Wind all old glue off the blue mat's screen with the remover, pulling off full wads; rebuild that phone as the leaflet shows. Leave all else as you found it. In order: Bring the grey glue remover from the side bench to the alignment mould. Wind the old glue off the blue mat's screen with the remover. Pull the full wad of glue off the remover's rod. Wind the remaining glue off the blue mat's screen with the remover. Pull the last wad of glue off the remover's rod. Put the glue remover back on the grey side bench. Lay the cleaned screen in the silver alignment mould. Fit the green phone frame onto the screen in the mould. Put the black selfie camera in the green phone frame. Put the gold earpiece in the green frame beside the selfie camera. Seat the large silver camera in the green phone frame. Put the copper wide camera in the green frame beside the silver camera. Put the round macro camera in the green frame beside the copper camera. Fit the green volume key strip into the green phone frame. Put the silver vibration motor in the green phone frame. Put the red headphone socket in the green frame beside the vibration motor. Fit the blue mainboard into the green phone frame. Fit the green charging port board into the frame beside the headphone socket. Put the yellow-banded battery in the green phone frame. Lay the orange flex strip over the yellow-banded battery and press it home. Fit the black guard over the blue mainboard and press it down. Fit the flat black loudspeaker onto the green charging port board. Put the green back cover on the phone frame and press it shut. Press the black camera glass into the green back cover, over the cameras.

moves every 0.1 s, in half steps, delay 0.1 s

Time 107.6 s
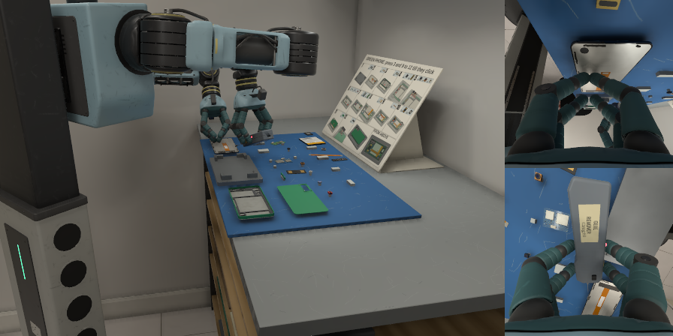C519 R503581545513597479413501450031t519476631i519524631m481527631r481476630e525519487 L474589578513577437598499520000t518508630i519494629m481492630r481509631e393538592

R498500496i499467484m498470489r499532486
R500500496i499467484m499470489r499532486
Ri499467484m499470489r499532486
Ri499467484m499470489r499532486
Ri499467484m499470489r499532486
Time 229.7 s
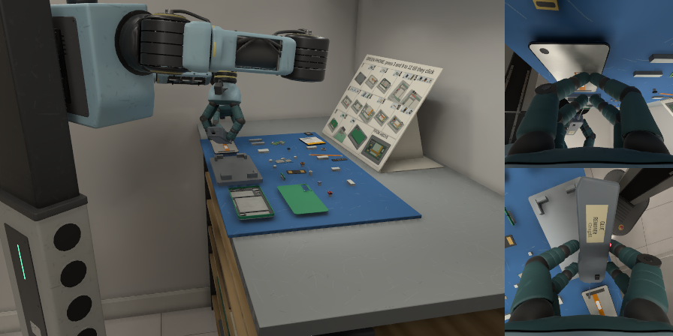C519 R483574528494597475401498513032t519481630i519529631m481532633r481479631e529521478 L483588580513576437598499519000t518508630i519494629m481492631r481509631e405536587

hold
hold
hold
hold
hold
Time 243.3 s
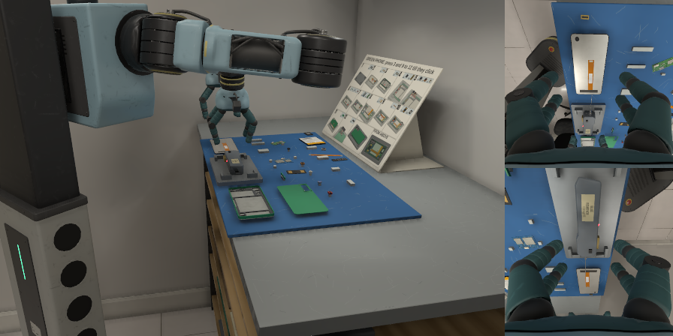C519 R488573527495599517402499481066t519459631i519541631m481541631r481459631e532520454 L478571580503599487598500520080t519548631i519452631m481452631r481549631e400520594

hold
R497488499
hold
hold
hold
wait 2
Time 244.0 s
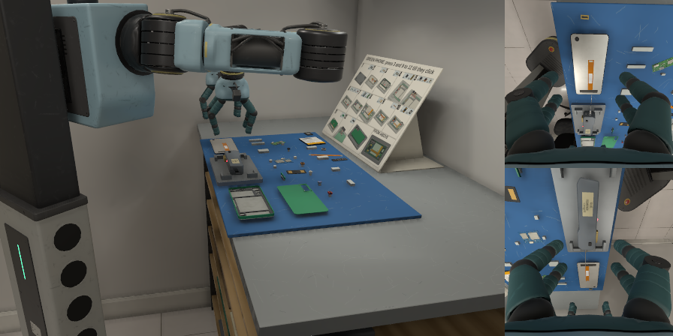C519 R488568527495599516402498481065t519459631i519541631m481541631r481459631e532517454 L478571580503599487598500520080t519548631i519452631m481452631r481549631e400520594

R496500500
hold
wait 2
R497498499500506500500
R497500499500516500500
R496500497500528500500
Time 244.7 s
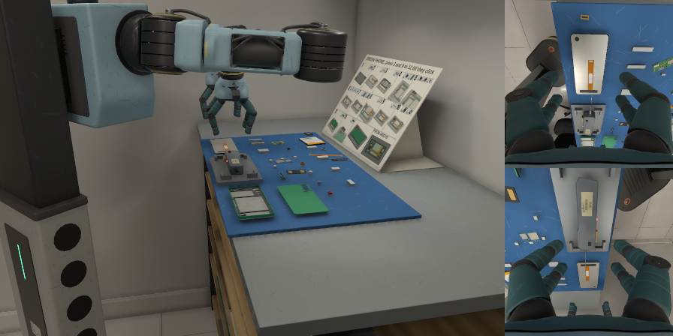C519 R488568527495599516402498482065t519459631i519541631m481541631r481459631e532517454 L478571580503599487598500520080t519548631i519452631m481452631r481549631e400520594

R498500496500536500500
R498500496499542498500
R498500496499546498500
R496502495500548500500
R496502495500550500500
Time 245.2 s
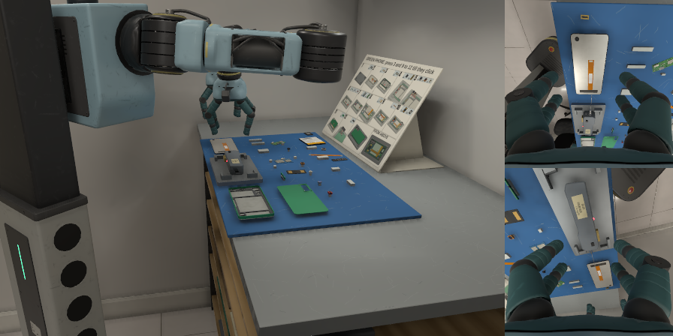C519 R488568526500599516400499509065t519459631i519541631m481541631r481459631e532517455 L478571580503599487598500520080t519548631i519452631m481452631r481549631e400520594

R496502495500550500500
R497502495500550500500
R498500496499548498500
R496500497499548498500
R496500497499548498500e500496520
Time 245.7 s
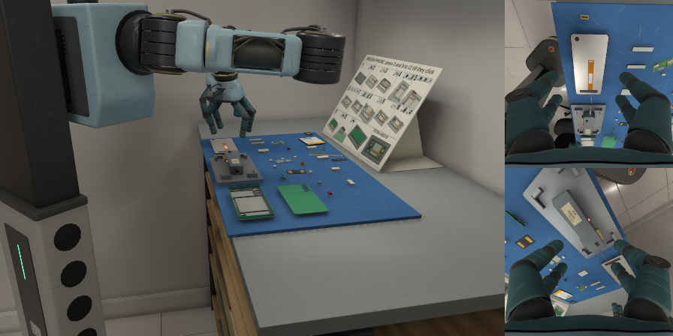C519 R488569526506599515410499543065t519459631i519541631m481541631r481459631e532518457 L478571580503599487598500520080t519548631i519452631m481452631r481549631e400520594

R496502497500550500500
R498502496500550500500
R498502496500550500500
R498500496500548500500
R496500497500548500500
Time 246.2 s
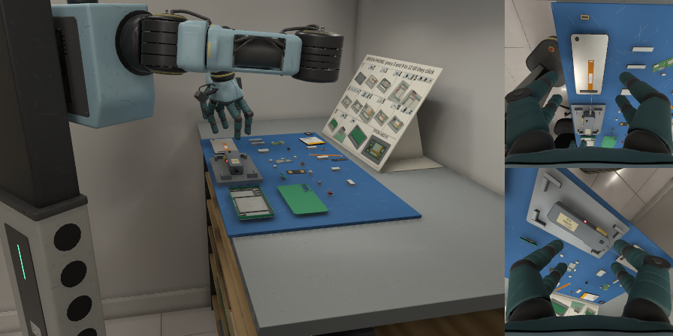C519 R488569525511599512430499572065t519459631i519541631m481541631r481459631e532518461 L478571580503599487598500520080t519548631i519452631m481452631r481549631e400521594

R496500495500548500500
R496502495499550498500
R498502496499548498500
R498502496500548500500
R498500496500548500500
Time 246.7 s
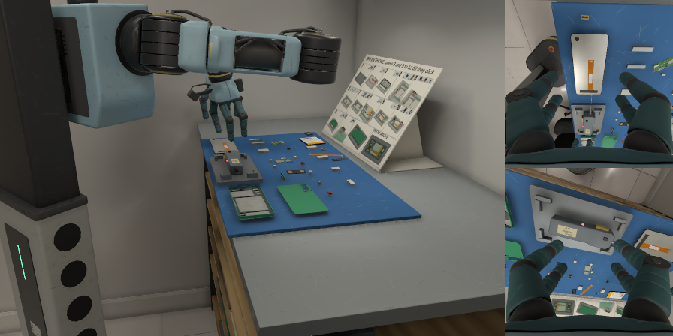C519 R488570524515599507459500591065t519459631i519541631m481541631r481459631e532519465 L478571580503599487598500520080t519548631i519452631m481452631r481549631e400521594

R498500496500550500500
R498500496499550498500
R498502496500550500500
R498502496500548500500
R498502496500548500500e498502510
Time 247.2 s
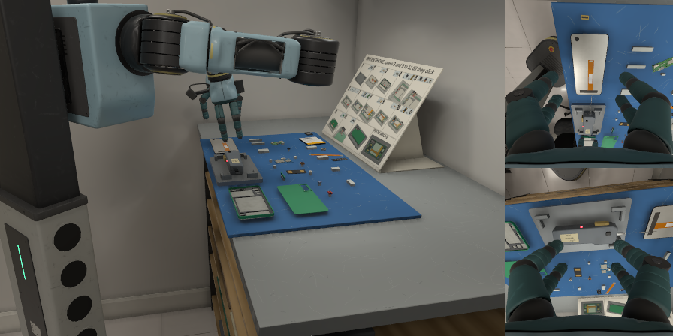C519 R488570524516599501493500600065t519459631i519541631m481541631r481459631e531521468 L478571580503599487598500520080t519548631i519452631m481452631r481549631e400521594

R498500496500548500500
R498500496499548498500
R498500496499550498500
R496502497500550500500e500490509
R498502496500550500500e501482506
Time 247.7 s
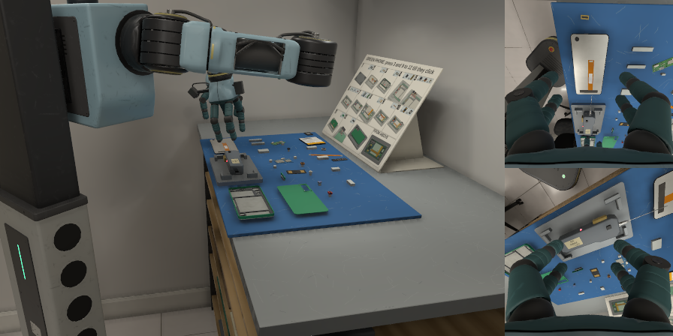C519 R488570523516599495528500596065t519459631i519541631m481541631r481459631e531521470 L478571580503599487598500520080t519548631i519452631m481452631r481549631e400520594

R498500496502548499500
R498500496500548500500
R497500495500548500500
R498502496500550500500
R498502496500550500500
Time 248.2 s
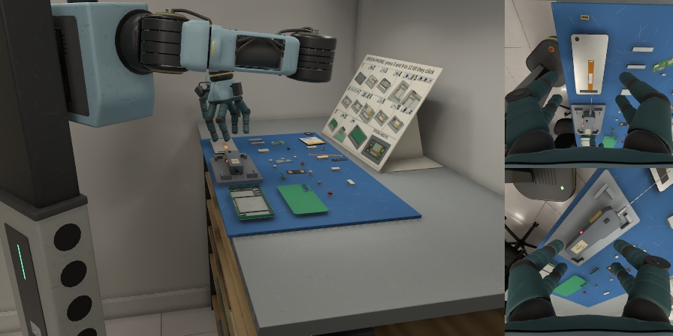C519 R488571523514599490559500581065t519459631i519541631m481541631r481459631e531520471 L478571580503599487598500520080t519548631i519452631m481452631r481549631e400520594

R498502496500550500500
R498502496500548500500e500500500
R500504496500548500500
R500506496500548500500
R500506496500548500500
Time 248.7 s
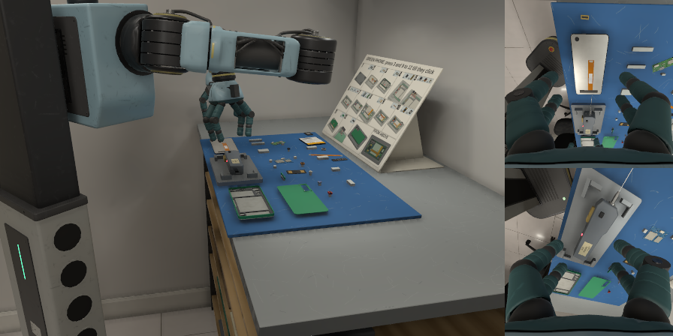C519 R488572522509599486583500556065t519459631i519541631m481541631r481459631e531520471 L478571580503599487598500520080t519548631i519452631m481452631r481549631e400521594

R498508496499548498500
R498510496499546498500
R498514496500544500500
R498520496500536500500
R498522496500526500500
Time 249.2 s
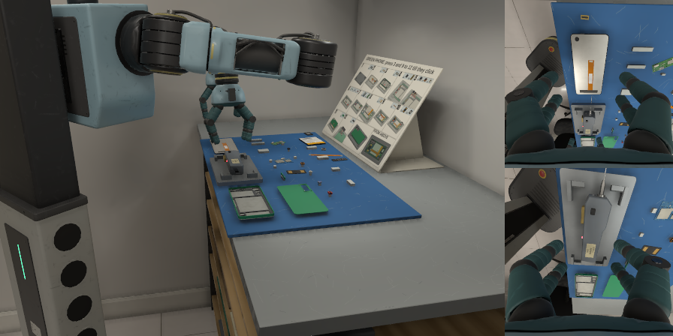C519 R488574521504598483597500526065t519459631i519541631m481541631r481459631e531522469 L478571580503599487598500520080t519548631i519452631m481452631r481549631e400521594

R498518496
hold
R497504499502502499500
R497500499
hold
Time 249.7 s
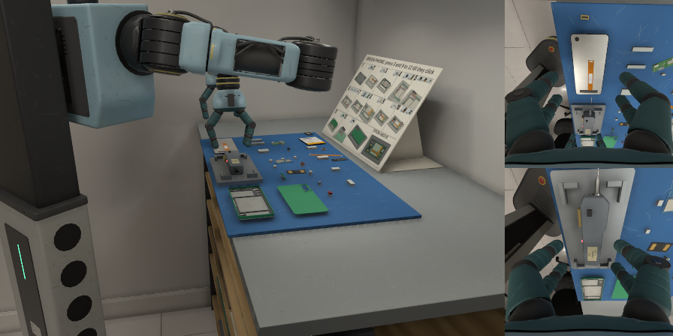C519 R488577521503599483599500517065t519459631i519541631m481541631r481459631e531524468 L478571580503599487598500520080t519548631i519452631m481452631r481549631e400521594

hold
R503514501
R507530501500502500500
R508548503
R507556501500504500500
R503554501
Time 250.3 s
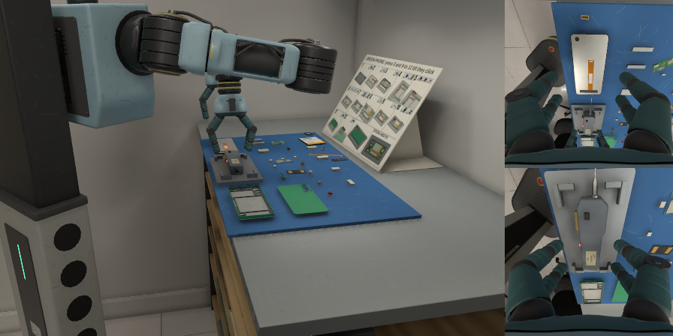C519 R489581521503599483599500516065t519459631i519541631m481541631r481459631e530525468 L478571580503599487598500520080t519548631i519452631m481452631r481549631e400521594

R502544499
R500528500
hold
hold
hold
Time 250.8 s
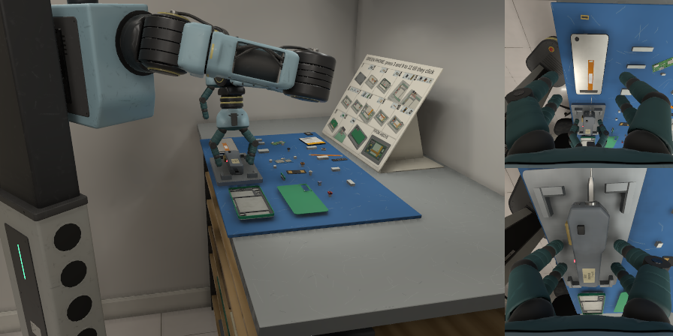C519 R490589522502598483599500515065t519459631i519541631m481541631r481459631e530529467 L478571580503599487598500520080t519548631i519452631m481452631r481549631e400521594

R497498499
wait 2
Rt500505500i500494500m500495500r500505500
hold
Rt500505500m500495500r500505500
Rt500505500i500495500m500495500r500505500
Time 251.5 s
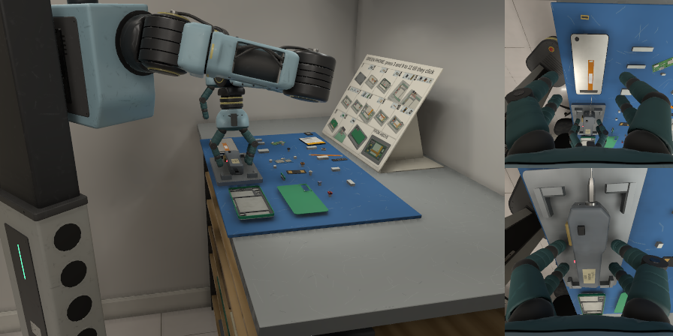C519 R490589522502599483599500515057t519463631i519536631m481537631r481463631e530529467 L478571580503599487598500520080t519548631i519452631m481452631r481549631e400521594

Rt500505500i500495500m500495500r500505500
Rt500505500i500495500m500495500r500505500
Rt500505500i500495500m500495500r500505500
Rt500505500i500495500m500495500r500505500
Rt500505500i500495500m500495500r500505500
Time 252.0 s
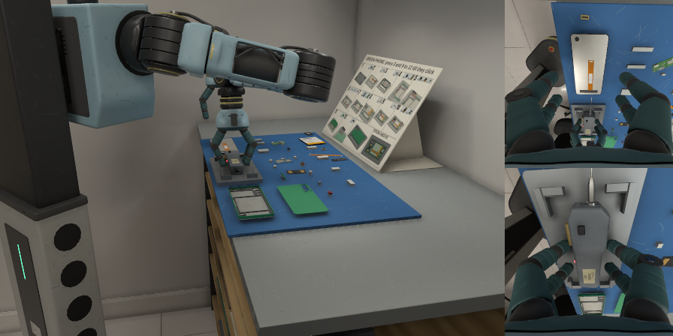C519 R490589522502599483599500515043t519470631i519530631m481531631r481470631e530529467 L478571580503599487598500520080t519548631i519452631m481452631r481549631e400521594

Rt500505500i500495500m500495500r500505500
Rt500499500i500501500m500495500r500505500
Ri500501500m500495500r500505500
Rm500495500r500501500
Rt500505499i500493499m500494498r500506498
Rt500514497i500480495m500482494r500519494
